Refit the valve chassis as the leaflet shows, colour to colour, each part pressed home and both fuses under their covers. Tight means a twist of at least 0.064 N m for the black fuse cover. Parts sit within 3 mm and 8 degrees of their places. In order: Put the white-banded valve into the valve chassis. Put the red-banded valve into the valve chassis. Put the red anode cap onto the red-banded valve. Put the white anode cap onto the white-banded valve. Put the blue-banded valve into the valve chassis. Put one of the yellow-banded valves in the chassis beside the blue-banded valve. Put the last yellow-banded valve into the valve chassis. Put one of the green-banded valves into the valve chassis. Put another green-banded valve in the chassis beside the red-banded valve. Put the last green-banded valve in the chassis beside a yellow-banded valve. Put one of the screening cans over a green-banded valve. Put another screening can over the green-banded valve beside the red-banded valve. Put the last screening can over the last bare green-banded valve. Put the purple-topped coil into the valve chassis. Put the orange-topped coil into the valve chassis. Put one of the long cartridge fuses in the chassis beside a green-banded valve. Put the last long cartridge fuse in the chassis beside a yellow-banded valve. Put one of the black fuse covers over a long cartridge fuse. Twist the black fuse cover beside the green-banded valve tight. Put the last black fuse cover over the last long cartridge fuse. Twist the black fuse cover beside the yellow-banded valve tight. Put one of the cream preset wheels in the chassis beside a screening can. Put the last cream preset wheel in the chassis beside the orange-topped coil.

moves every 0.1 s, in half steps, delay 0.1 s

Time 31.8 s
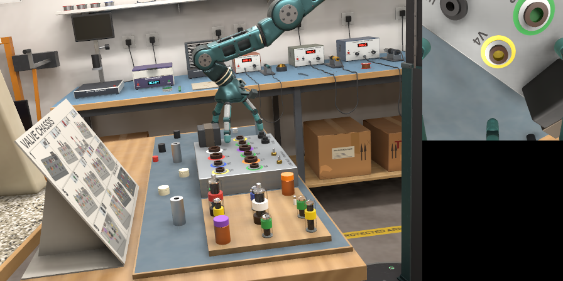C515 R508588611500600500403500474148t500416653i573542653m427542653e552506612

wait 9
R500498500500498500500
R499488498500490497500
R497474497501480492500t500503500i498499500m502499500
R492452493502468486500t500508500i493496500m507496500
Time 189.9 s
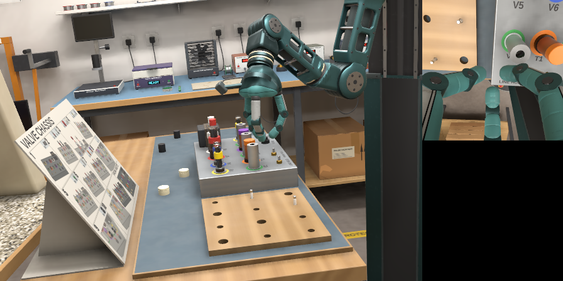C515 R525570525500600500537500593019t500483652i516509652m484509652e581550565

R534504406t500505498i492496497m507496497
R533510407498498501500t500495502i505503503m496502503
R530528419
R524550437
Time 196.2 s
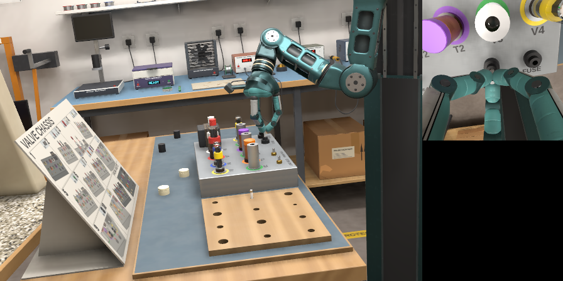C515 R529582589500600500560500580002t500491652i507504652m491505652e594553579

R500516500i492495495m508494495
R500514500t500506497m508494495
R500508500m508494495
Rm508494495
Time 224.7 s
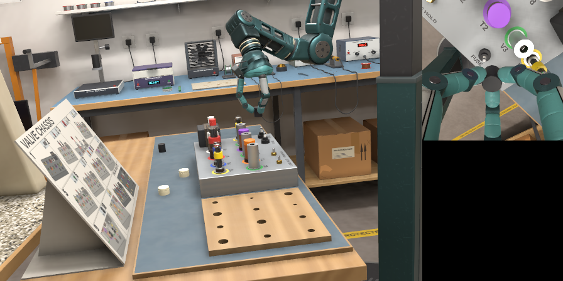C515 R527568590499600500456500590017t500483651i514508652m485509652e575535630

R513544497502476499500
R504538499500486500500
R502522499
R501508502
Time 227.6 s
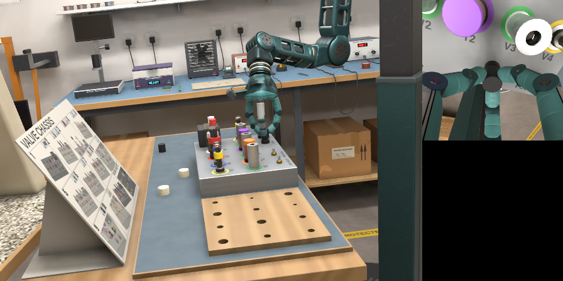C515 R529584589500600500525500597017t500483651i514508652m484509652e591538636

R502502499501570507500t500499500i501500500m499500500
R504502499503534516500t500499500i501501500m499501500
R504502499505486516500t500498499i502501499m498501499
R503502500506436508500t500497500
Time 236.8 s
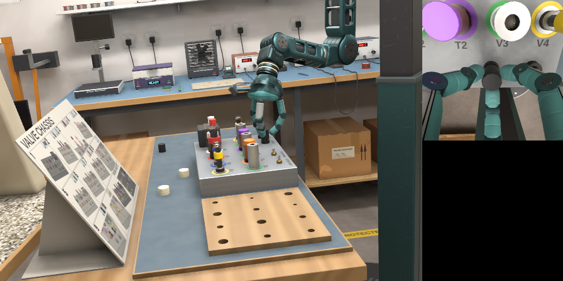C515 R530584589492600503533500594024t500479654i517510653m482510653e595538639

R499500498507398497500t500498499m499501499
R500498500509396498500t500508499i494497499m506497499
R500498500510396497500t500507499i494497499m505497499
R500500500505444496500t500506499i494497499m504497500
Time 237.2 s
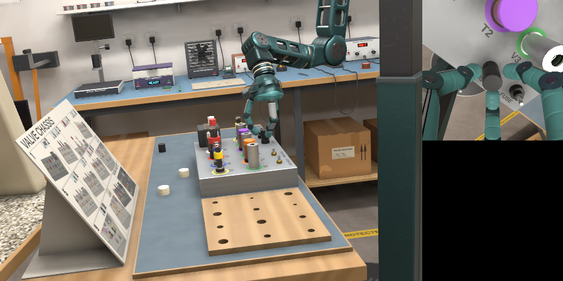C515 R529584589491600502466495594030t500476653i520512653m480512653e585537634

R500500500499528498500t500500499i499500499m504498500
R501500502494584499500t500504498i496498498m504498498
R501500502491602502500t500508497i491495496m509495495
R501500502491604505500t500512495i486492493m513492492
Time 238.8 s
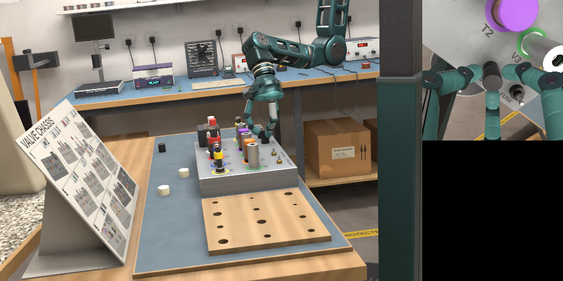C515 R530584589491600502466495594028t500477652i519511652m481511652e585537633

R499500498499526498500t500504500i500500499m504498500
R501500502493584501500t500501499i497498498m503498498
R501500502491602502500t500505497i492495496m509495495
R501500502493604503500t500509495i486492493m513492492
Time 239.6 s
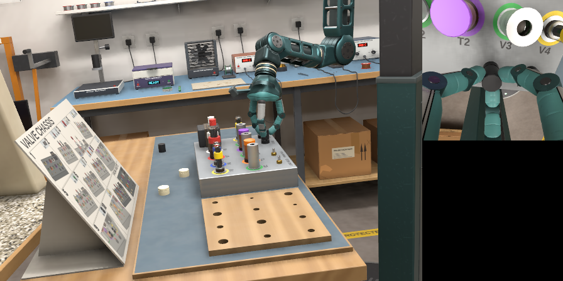C515 R530585589493600503538500592018t500481652i514508652m485509652e595538639

R499498498501474502500t500498500i502501500m498501500
R500500500507416499500t500498500i502501500m498501500
R500500500509396498500t500497500i502501500m498501500
R499500498509396498500t500499500
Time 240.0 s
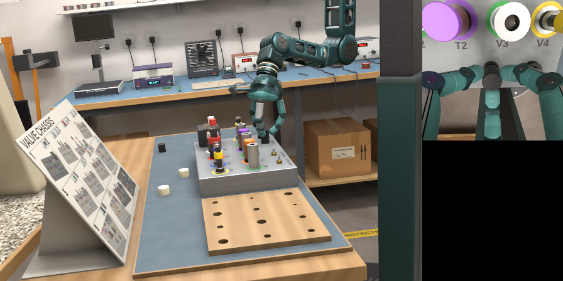C515 R530584589492600503542501591023t500479652i517510652m483510652e595538639

R499500498507396497500i502501500m498501500
R500500500509396495500t500504500i496498500m503498500
R498500501509398495500
R500498500505444496500t500504500
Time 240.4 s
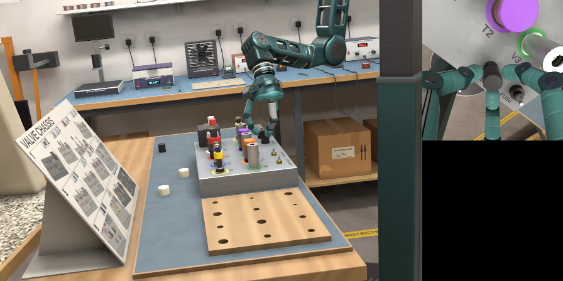C515 R530584589491600502456494590026t500479652i518510652m481511652e585537633

R500498500497526500500t500499500i495497500m503498500
R501500502494584502500t500502499i497498498m503498498
R503500503491604502500t500506497i492495495m508495496
R504500502491606502500t500510496i487493492m513493493
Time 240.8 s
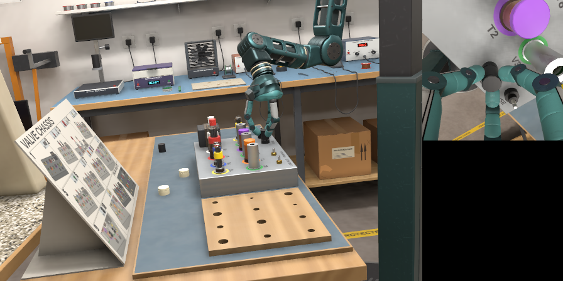C515 R529584589492600502461494592020t500480652i515508653m484510653e585537634

R503500500491604502500t500510495
R502498499493604503500t500505498i493496497m506497497
R503498500491604505500t500499500i501500500m499500500
R502498499494556505500t500498500i501501500m499501500
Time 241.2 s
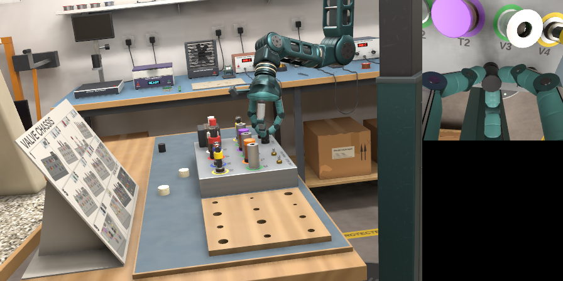C515 R529585589493600503528499596018t500482651i514508652m485509651e595538638

R502498499501474502500t500498500i502501500m498501500
R500500500507418499500t500498500i502501500m498501500
R499500498509398498500t500498500m498501500
R496500498509396498500m498501500
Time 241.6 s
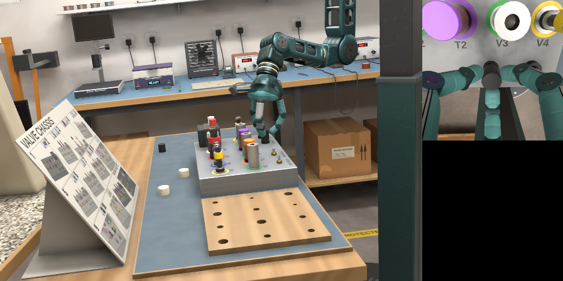C515 R530584589492600503533500594024t500478652i517510652m483510652e595538639

R497500500507396497500t500500499
R500500500507396497500t500504501i496497500m503498501
R500498500509398498500t500503501m503498501
R498498501506444498500t500503501i495497500
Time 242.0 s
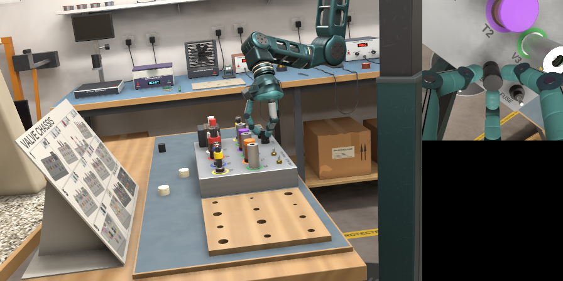C515 R529584589491600502465495594026t500478652i518510652m481511652e585537634

R500500500499526498500t500505500i500500499m505497500
R500500500494584499500t500503500m501499500
R503500500491602502500t500504498i493496497m506496497
R501500502491604505500t500508495i487492494m511493493
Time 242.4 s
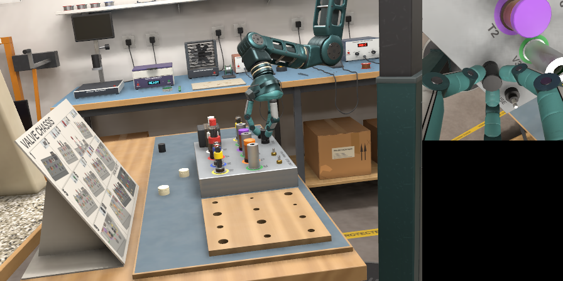C515 R529584589492600503461495592021t500482653i516509653m484509654e585537634

R500500500493604503500t500511494i483490492m515491491
R500500500491604502500t500506498i493496497m507496497
R502498499491604505500t500500501i502501500m499501501
R500498497492580506500t500499501i503502500m498501501
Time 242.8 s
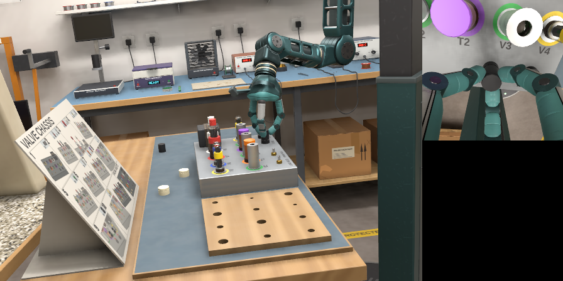C515 R529585589493600503538500593018t500481652i514508652m485509652e595538639

R499498498495538504500t500499500i503502500m497501501
Rt500498500i503502500m498501500
R499500498t500497500m497502500
Rt500496500i503502500m497502500
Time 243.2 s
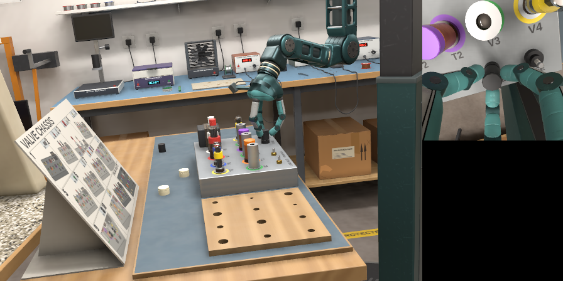C515 R529584589492600502568504573024t500480653i517510653m482510653e598538640

Rt500498499m498501499
hold
R501500502503484500500
R501502502506444498500
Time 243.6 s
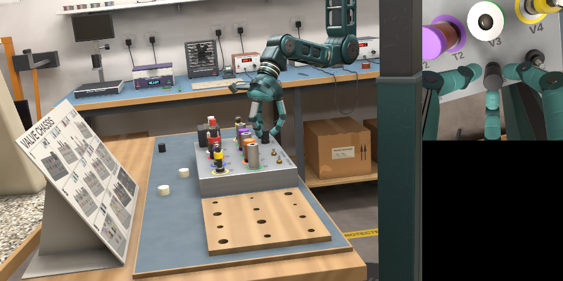C515 R529584589492600502568504573030t500477653i520512653m480512653e598538640

R498502501507410497500
R498500501507398497500
R497498500507396499500
R499500498509396498500
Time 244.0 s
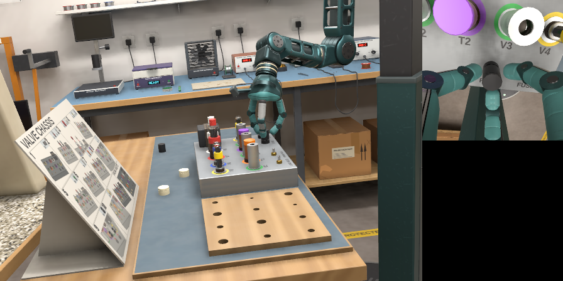C515 R530585589492600503527499596030t500477653i520512653m480512652e594538638

R500500500509398495500t500505500i496498500m504498500
R500498500509396495500i495497500
R500498500506430498500t500505500m504498500
R499500498500510500500t500505500i495497500m504498500
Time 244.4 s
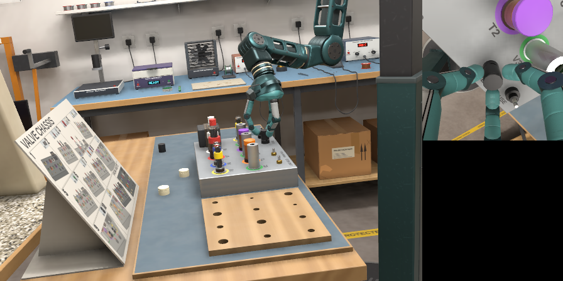C515 R530584589491600502443493582024t500480653i518510653m482510652e582537632

R498500501496576501500t500501500i499499500m504498500
R500500503491600502500t500504498i495497498m505497498
R501500502490604503500t500508495i490494494m510494494
R501500502490604503500t500513494i486492492m513492492
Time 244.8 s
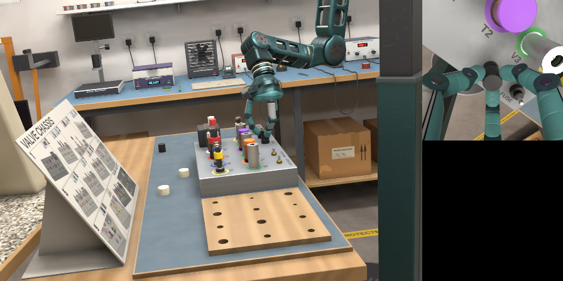C515 R529584589492600503476495597020t500481653i516509653m484509653e587538635

R500500500493604503500t500507497i492495496m507496496
R500498500493604503500t500501500i499500500m500500501
R500498500494570505500t500498501i502501501m498501501
R500498500500490503500t500498501i502501501m498501501
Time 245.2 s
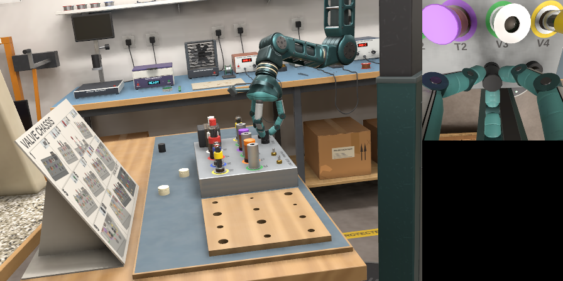C515 R529585589493600503552501585019t500481653i515509652m485509652e596538639

R501500502506424498500t500497500i503501500m498501500
R500502500509400498500t500497500i503502500m497502500
R499500498509396498500t500496499i504502500m496502500
R499500498507396497500t500498500i503502500
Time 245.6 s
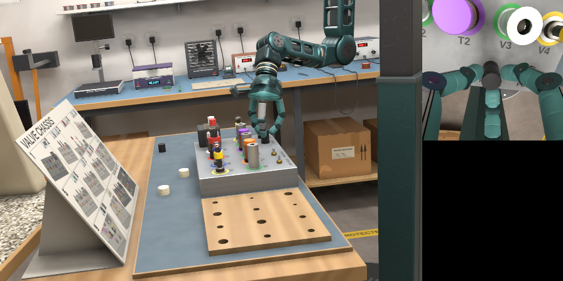C515 R530584589492600503518499598026t500478653i518510653m482510653e594538638

R499498498507396497500t500507499i494497499m505497499
R500500500510396497500t500506499i494497499m505497499
R498500501507428497500t500506499
R500500500499508498500t500501500i499500500m504498500
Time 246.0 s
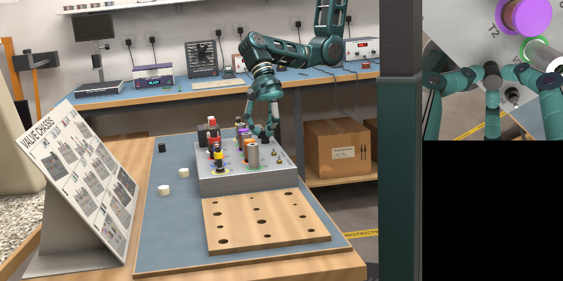C515 R530584589491600502443493582022t500481653i517510653m483510652e583537632

R500500500493576501500t500503499i496498498m503498499
R501498502491602502500t500507497i492495496m508495496
R501498502491604502500t500511495i487492493m513492492
R502500499493604503500i486492493
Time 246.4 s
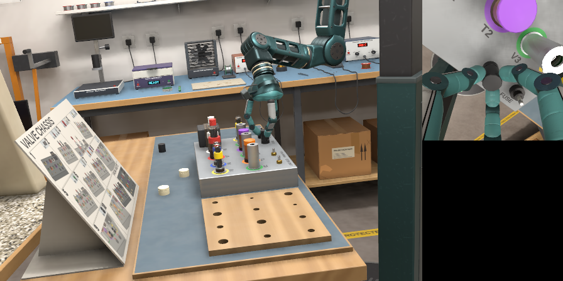C515 R529584589492600502476496597019t500481653i515509652m484509653e587538635

R502498499493604503500t500507497i492495496m507496496
R500498500491604505500t500501500i499500500m501500500
R500498500493570503500t500499500i501501500m499501501
R502498499500490503500t500498500i502501500m498501501
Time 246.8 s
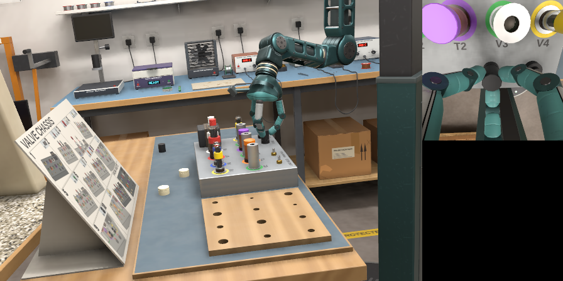C515 R530585589493600503543500590018t500482652i514508652m485509652e596538639

R500500500506426501500t500498500i502501500m498501500
R497500500509400498500t500497500i502501500m497502500
R497500500509396498500t500497500i503502500m497502500
R500500500509396498500
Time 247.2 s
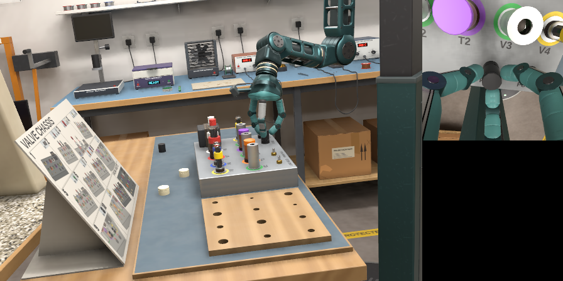C515 R530584589492600503518499598025t500478653i517510653m482510652e594538638

R500500500507396497500t500506500i495497500m504497500
R500498500509396495500i495497500
R500498500507430497500t500506500
R499500498500510500500t500501499i499499499m505497500
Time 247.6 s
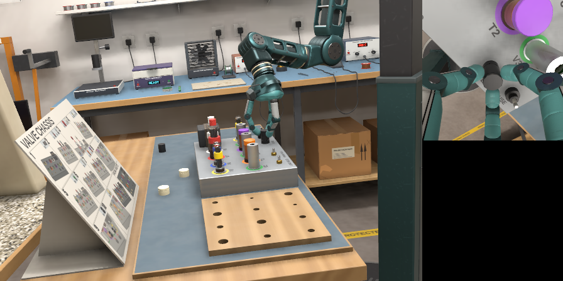C515 R530584589491600502443493582022t500480653i517510653m483510653e582537632

R500500500494576502500t500505498i494496497m505497498
R501500502491600502500t500509496i490494495m510494495
R501500502491602502500t500513494i486492492m514492491
R501500502491604502500t500513494i486492492m514492491
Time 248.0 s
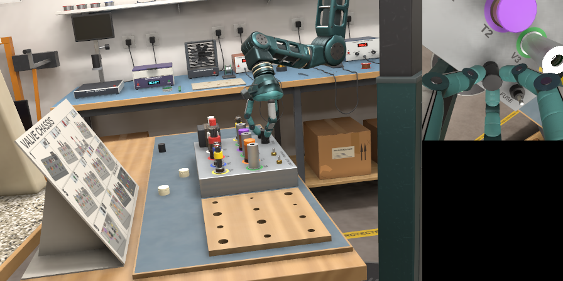C515 R529584589492600502476496597019t500482653i515509653m485509653e588538635

R501498502493604503500t500508497i491495496m509495496
R503498500491604505500t500501500i499499500m501499500
R502498499494572505500t500499501i501501501m499501501
R500498500500492503500t500498500i502501500m499501500
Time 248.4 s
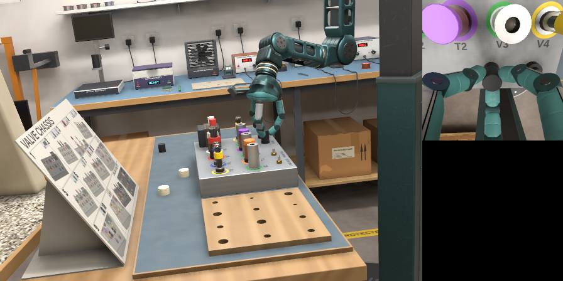C515 R529585589493600503542500591018t500482653i515508652m485509653e597538639

R500500500507424499500t500498500i502501500m498501500
R500500500509400498500t500498499i502501499m498501500
R499500498507398497500t500496499i504502500m496502500
R497500500507396497500t500497499
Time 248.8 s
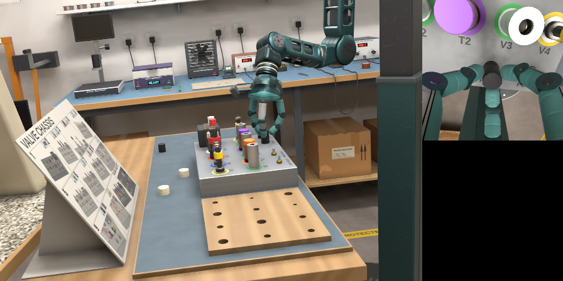C515 R530584589492600503518499598024t500479653i517510653m483510653e594538638

R498500501509396498500t500506499i495497500m506497499
R498500501509396498500t500506500i495497500m506497500
R500498500506430498500t500505500i495497500
R499498498500510497500t500501500i498499499m502499499
